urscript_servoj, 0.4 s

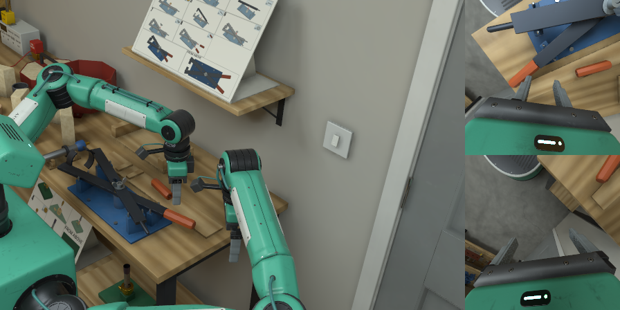R joints 111 52 -85 110 -69 106 -78, 501 -251 958, -1 1 -100, 64 77 0, 110. L joints 118 18 -100 94 116 -87 38, 543 7 923, 0 -1 -100, 58 82 0, 46. Torso joints 404. Base. Camera -258 -942 1830, 62 58 -53, 72 -69 8
servoj([1.9435, 0.9099, -1.4791, 1.9227, -1.2052, 1.8435, -1.3687]) # right
rq_move(0) # right
servoj([2.0601, 0.3205, -1.7529, 1.6482, 2.0277, -1.5141, 0.6605]) # left
rq_move(148) # left
set_torso([0.404])
set_base([0.000, 0.000, 0.0000])

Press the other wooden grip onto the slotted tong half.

servoj([2.1207, 0.3844, -1.8639, 1.6530, 2.0662, -1.4656, 1.2190]) # left
set_base([0.000, 0.000, 0.0003])
